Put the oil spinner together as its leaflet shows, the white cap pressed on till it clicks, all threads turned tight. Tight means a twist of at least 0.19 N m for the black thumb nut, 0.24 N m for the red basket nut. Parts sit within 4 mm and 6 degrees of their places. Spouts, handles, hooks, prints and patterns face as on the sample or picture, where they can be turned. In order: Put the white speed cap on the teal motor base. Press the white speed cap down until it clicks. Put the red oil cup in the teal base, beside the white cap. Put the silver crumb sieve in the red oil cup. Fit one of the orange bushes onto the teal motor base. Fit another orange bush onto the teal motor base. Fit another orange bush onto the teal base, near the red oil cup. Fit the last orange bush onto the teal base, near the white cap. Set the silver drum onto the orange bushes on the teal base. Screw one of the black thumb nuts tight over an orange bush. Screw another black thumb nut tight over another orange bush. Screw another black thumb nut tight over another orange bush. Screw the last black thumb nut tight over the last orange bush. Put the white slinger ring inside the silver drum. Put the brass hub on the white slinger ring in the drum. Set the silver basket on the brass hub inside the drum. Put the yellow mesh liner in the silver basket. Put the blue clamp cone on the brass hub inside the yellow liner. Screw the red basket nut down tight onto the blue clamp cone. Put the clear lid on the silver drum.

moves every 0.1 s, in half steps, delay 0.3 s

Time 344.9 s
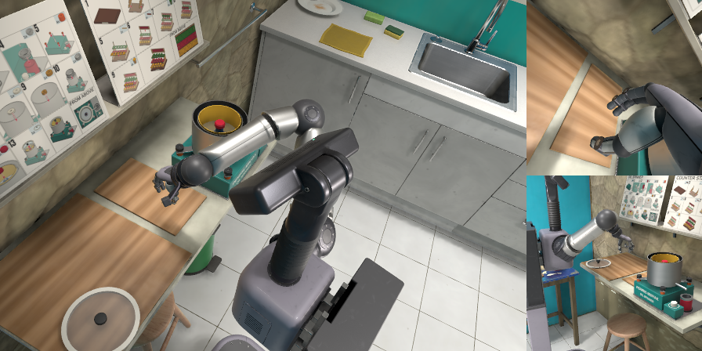C548 R468712411500600501427499568042t512512604i520567606m505566605r492534555e548649433

R448554370499464501500e393514447
R448554370500464500500e394522443
R448554370500464500500
R448554370500464500500
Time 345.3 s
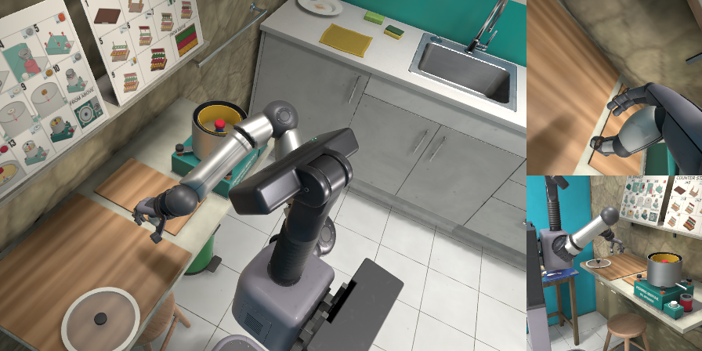C548 R459721391500600500415500552042t512512604i520567606m505566605r492534555e531648427

R448554370499462501500
R449552371499462501500e415544427
R449550374499464501500e423548427
R455544388499468501500e435546432
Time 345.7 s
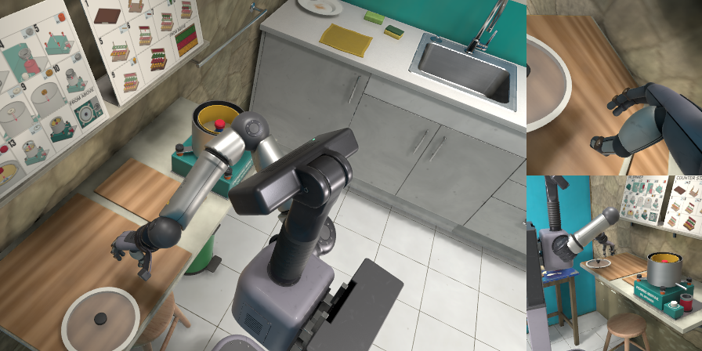C548 R452729373501600500407500536042t512512604i520567606m505566605r492534555e514652416

R463536406499474501500e451540442
R475524434499482501500
hold
R495504485
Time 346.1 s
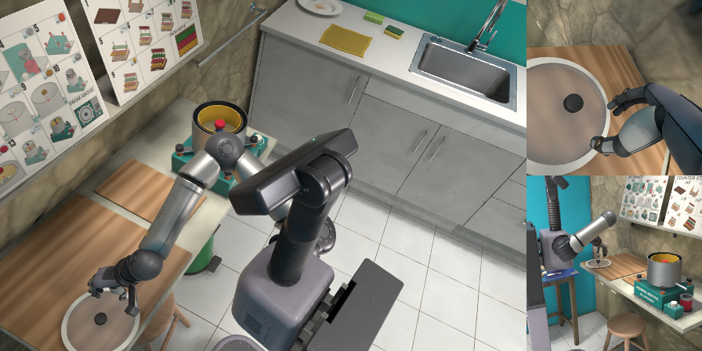C548 R443738351500600500401500515042t512512604i520567606m505566605r492534555e502659405

R498500496500498500500
hold
hold
hold
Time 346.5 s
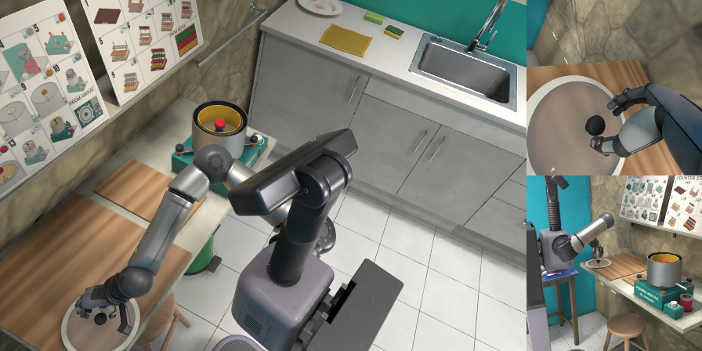C548 R439741343500600500400500507042t512512604i520567606m505566605r492534555e498662399

R503510500t500504500i500496500m500496500
R501522501t500505500i500495500
R501532501t500505500i500495500m500496500
R500534500t500504500i500494500m500496500
R500526500t500504500i500494500m500496500
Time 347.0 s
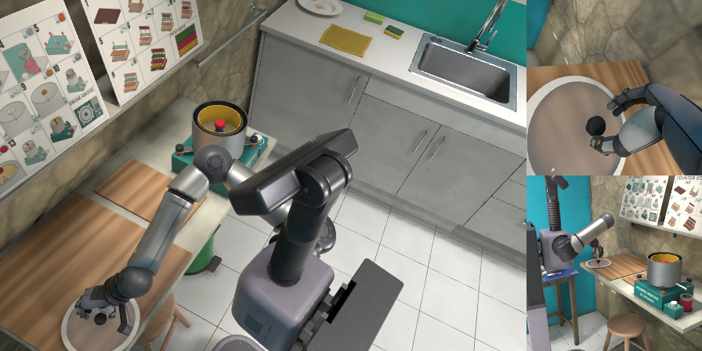C548 R439742343500600500400500507039t512513604i520565606m505564605r492534555e497662399

R501514499t500504500i500494500m500496500
Rt500504500i500494500m500496500
Rt500504500i500499500m500496501
Rt500499500m500496500
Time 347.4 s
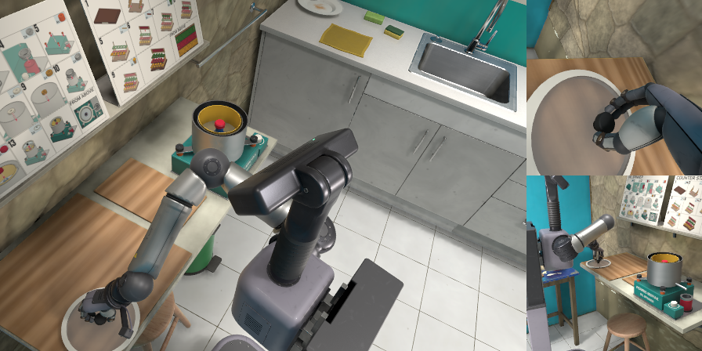C548 R439747343500600500400500507028t512518604i520558606m505559605r492534555e496665399

Rt500501500i500497499m499500500
Rt500506499i500494499m500499499r500500499
Rr500500498
Rm500498499r500500497
Rt501506499
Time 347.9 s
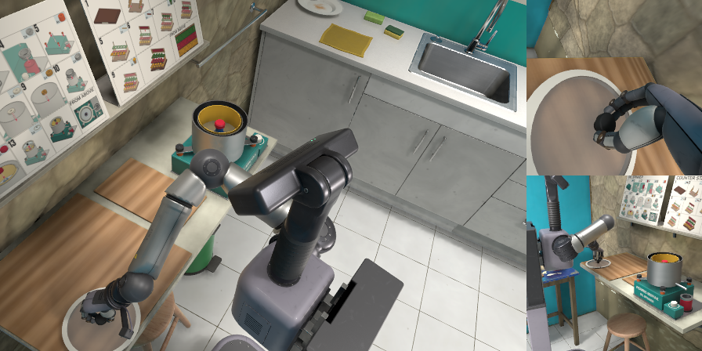C548 R439747343500600500400500507025t512519605i520556606m505556605r492534555e496665398

Rr500500498
Rr500501498
R500500500
hold
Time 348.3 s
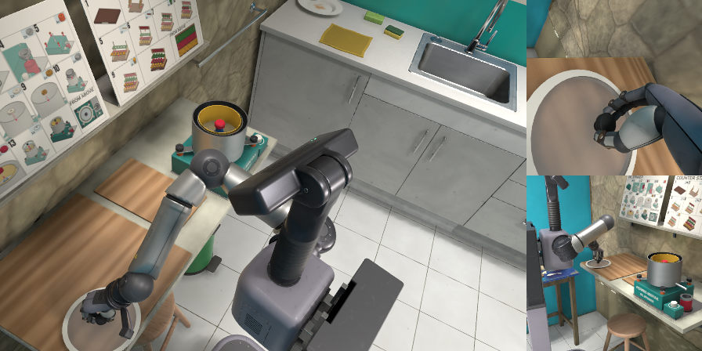C548 R440747343500600500400500507023t512520605i520555606m505556605r492534553e496665398

hold
R506490517
R515476534500502500500
R525456560500504500500
R536438581e558454572
R542424598501506501500e577448585
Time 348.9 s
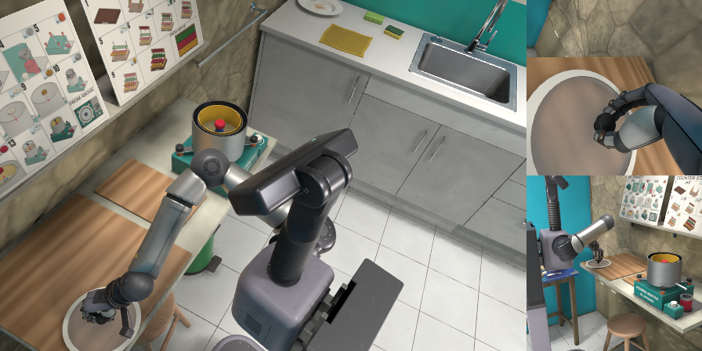C548 R440747344500600500400500507023t512520605i521555606m505556605r492535551e496665399

R546418608500506500500t502507499i499495499r500500499
R548416612500506500500t502509498m500497499
R549416611500506500500i499494498r500501498
R549418611500506500500t501509498
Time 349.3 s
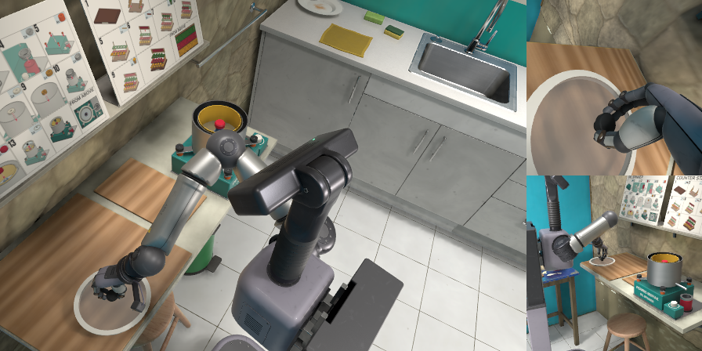C548 R445737357500600500400500509023t512520605i521555606m505556605r492535551e504658409

R549418611501506499500e622476570
R549420614501506499500
R549420614501506499500
R549422614500506500500
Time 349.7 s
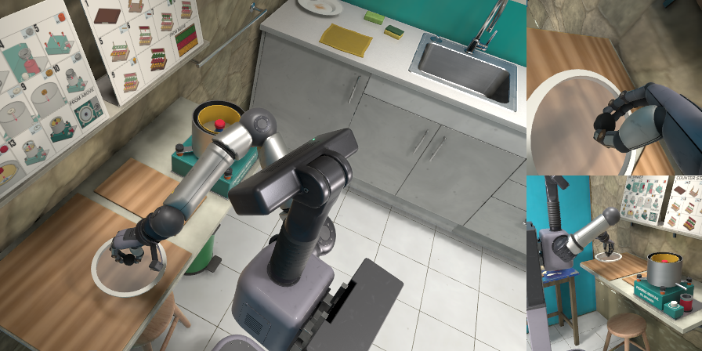C548 R451726372499600500401499512022t513521605i521555606m505556605r492536549e521651422

R549422614500506500500
R549424614500506500500e614526540
R549426616501506499500e607534533
R549428616501506499500e597538526
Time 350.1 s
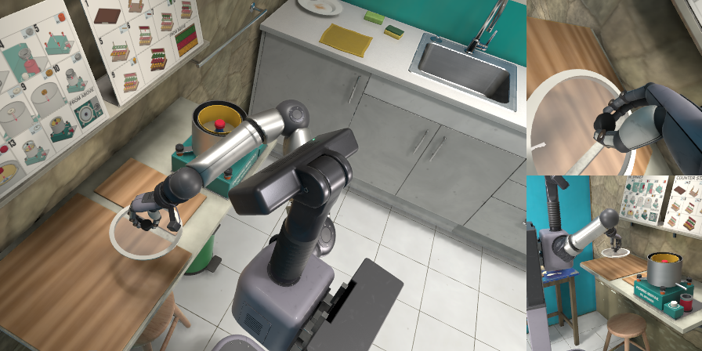C548 R460712393500600500401500516022t513521605i521555606m505556605r492536549e541649431

R549430619501506499500e590538519
R549432619500506500500e580538515
R551436621500506500500e570538511
R552442622500506500500
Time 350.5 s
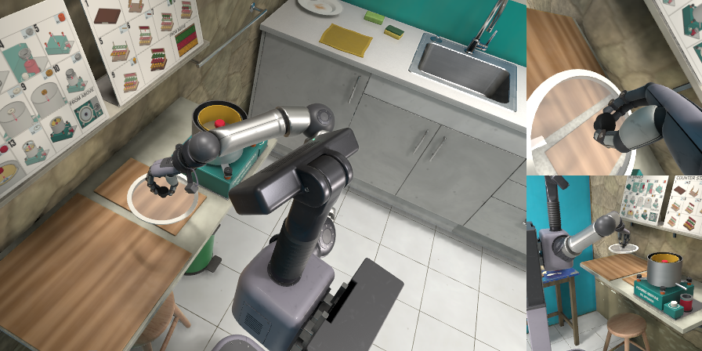C548 R467702409500600500402500519022t513521605i521555606m505556605r492536549e559654437

R553446623501506499500
R554454626501508499500
R554460629501508499500
R555470630501508499500
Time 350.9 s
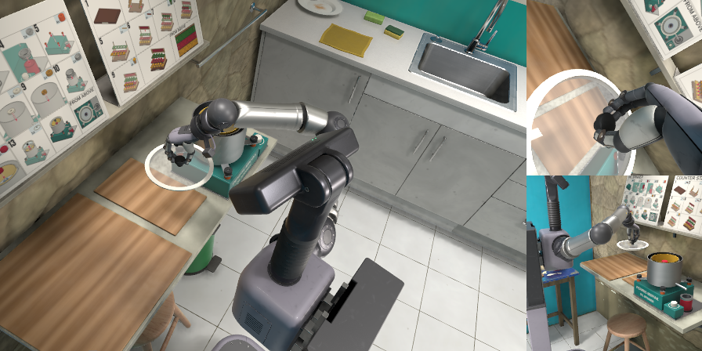C548 R475692429499600499402500522022t513521605i521555606m505556605r492536549e571660439

R555480633500508500500
R555492633500508500500
R555504633
R554516629501506499500e507528507
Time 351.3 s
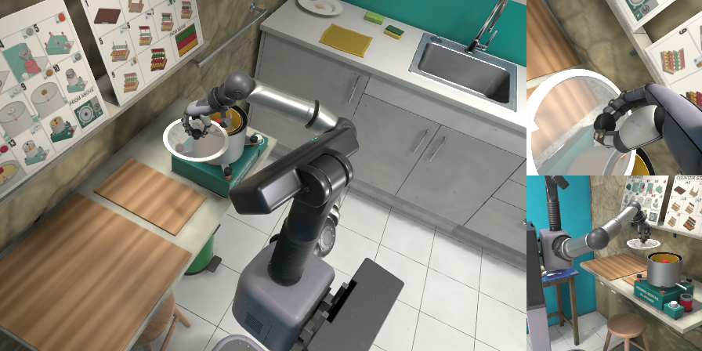C548 R483685449500600500403500526022t513521605i521555606m505556605r492536549e577664440

R551524621503506500500
R543524602503506500500
R534522577
R521512545501504499500
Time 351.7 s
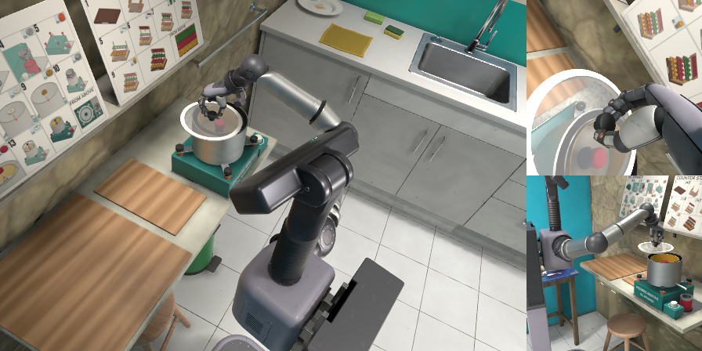C548 R493685473500600499404500529022t513521605i521555606m505556605r492536549e579668440

R510506521
hold
hold
hold
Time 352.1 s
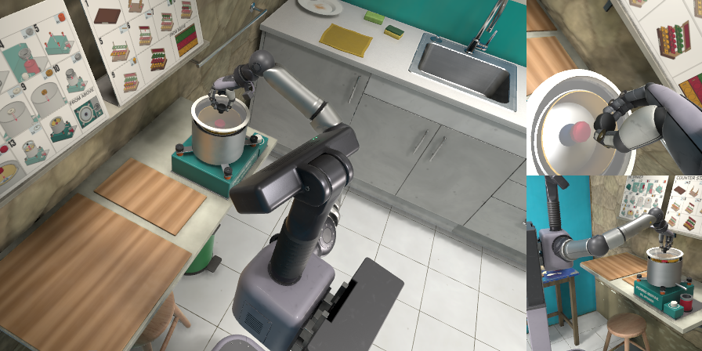C548 R498689485500600500405500532022t513521605i521555606m505556605r492536549e579670441

hold
hold
hold
R497496494
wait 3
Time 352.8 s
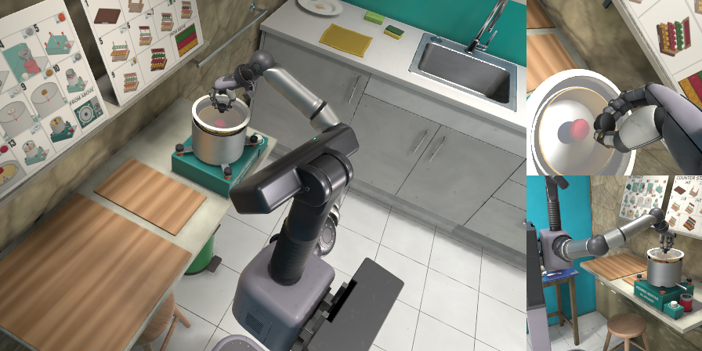C548 R499689486500600500405500532022t513521605i521555606m505556605r492536549e579670441

hold
R498502496501500501500
R497508494
R498514493
R498520496
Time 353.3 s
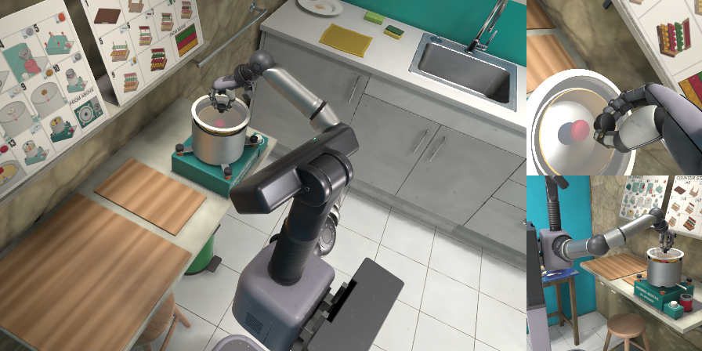C548 R499689486500600500405500532022t513521605i521555606m505556605r492536549e579670441

R500522497
R500522497
R500514497
hold
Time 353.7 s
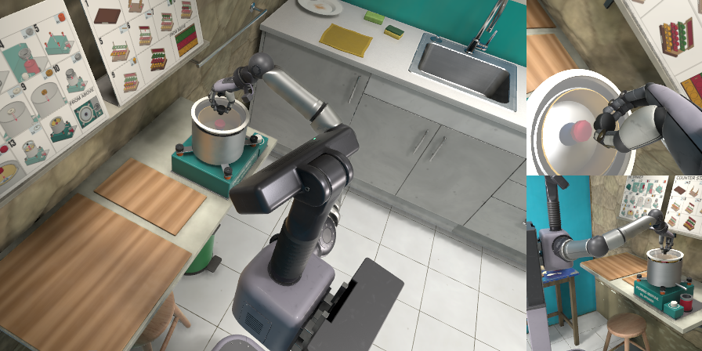C548 R498691486500600501405500532022t513521605i521555606m505556605r492536549e580671441

hold
hold
hold
Rt500504499i499497499m500499500
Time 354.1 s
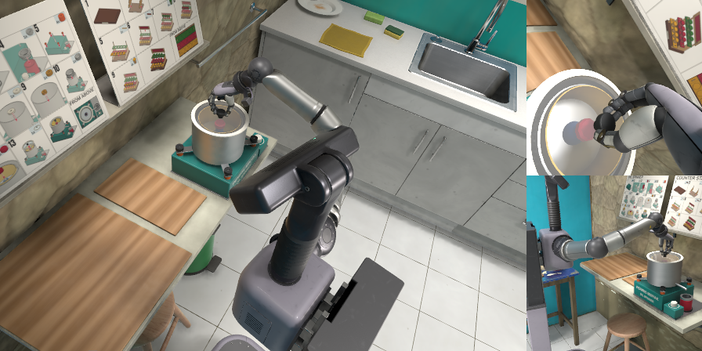C548 R498694486500600501405499532022t513521605i521555606m505556605r492536549e581672441

R500496497t500499500i500499500m500499500
Rt500499500i500502500m500502500
R500492497t500498500i500503500m500503500
R510478496t500497500i500504500m500505500
R523462494t500493500i500510500m500508500r500499502
R551444488t500486500i500516500m500515500r500499504
R579432481t500486499i500516499m500514500r500499504
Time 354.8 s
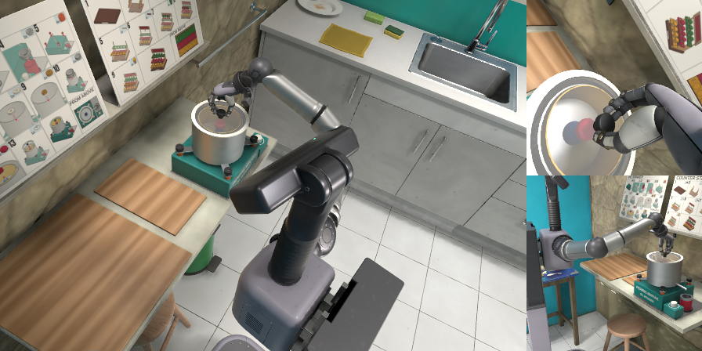C548 R498694486500600501405500532026t513519605i521556606m505557605r492536549e581672441

R607432475m500510500r500499504
R624438472501500499500t500496500i499504500r500499503
R632446469m500502500
R631454470
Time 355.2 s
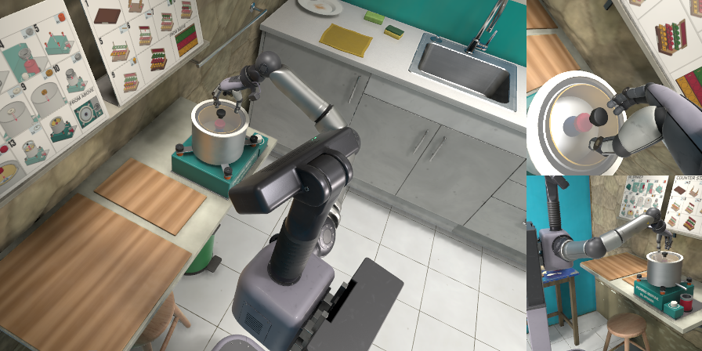C548 R505687484500600501405499532052t513507605i521571606m505571605r492535552e584673440

R614464474r500500501
R589472480
R555482486
hold
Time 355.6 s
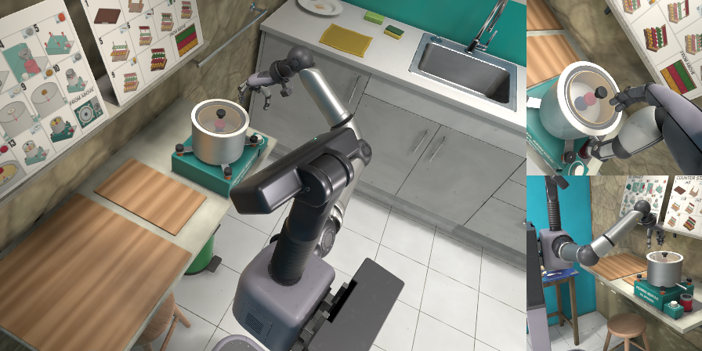C548 R525678480499600501405499532060t513503605i520576606m505575605r492534555e593679437

hold
hold
hold
hold
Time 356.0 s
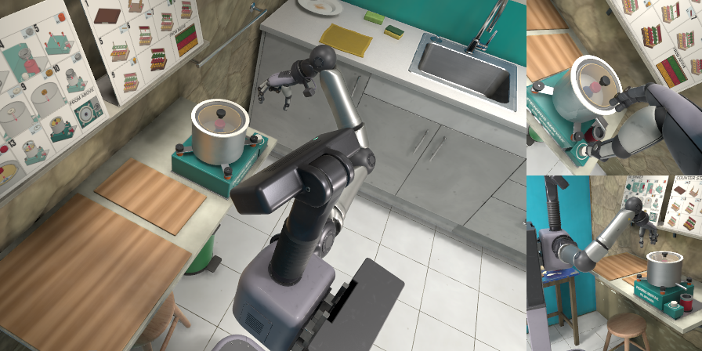C548 R536674478500600501405499532060t513503605i520575606m505576605r492534556e596683436

hold
hold
hold
hold
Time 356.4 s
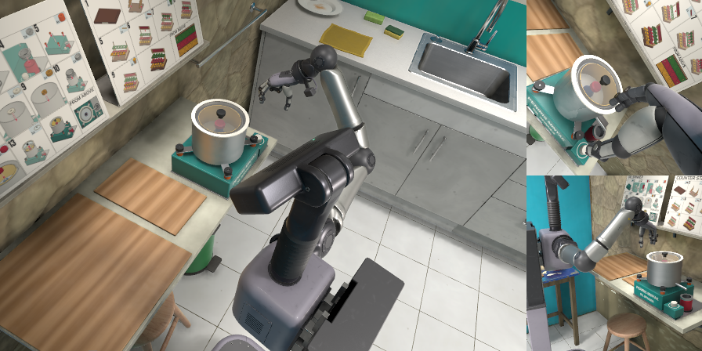C548 R536674478500600501405500532060t513503605i520575606m505576605r492534556e596683436

hold
hold
hold
hold
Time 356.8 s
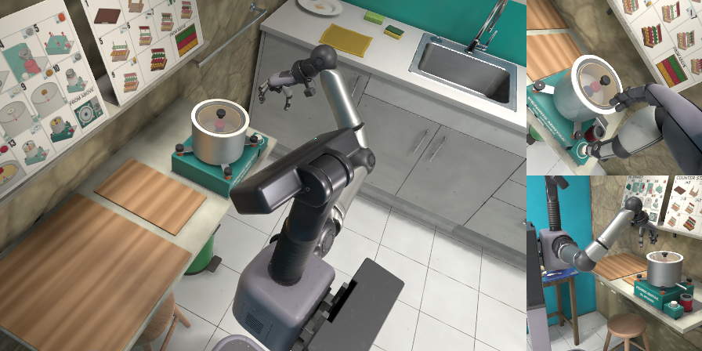C548 R536674478500600501405500532060t513503605i520575606m505576605r492534556e596683436

done
